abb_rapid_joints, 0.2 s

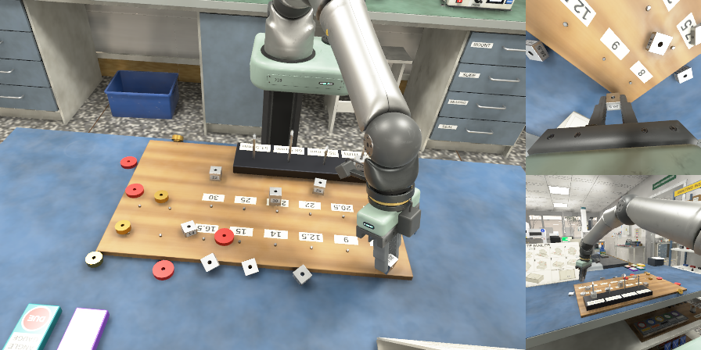R joints -5 64 16 53 -7 53 -34, 758 181 48, 16 18 -97, -75 67 0, 23. Torso joints 504. Base. Camera 1186 -27 579, -76 -2 -65, -6 100 5
MoveAbsJ [-4.9,64.4,15.8,52.8,-7.2,52.6,-33.8], vmax, fine, tool0;
g_MoveTo 23.3;
Set_torso [504.5];
Set_base [0.0,0.0,0.0];

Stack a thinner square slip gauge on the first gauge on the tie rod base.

MoveAbsJ [0.3,65.1,23.4,53.0,-8.9,58.0,-57.0], vmax, fine, tool0;
g_MoveTo 0.4;
Set_base [0.0,0.1,0.0];
